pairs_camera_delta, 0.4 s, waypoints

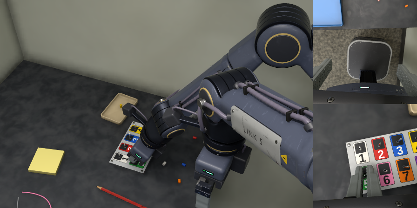R -57 138 1120, -39 48 79, 47 -63 61, 6. L 107 144 757, 1 70 71, 47 -63 62, 110. Camera 928, -1 -70 -71

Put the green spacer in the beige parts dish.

R: position x=+0 y=-21 z=-14 rotation rx=-0.2 ry=+0.0 rz=+0.0 | L: position x=+0 y=+0 z=+0 rotation rx=+0.0 ry=+0.0 rz=+0.0
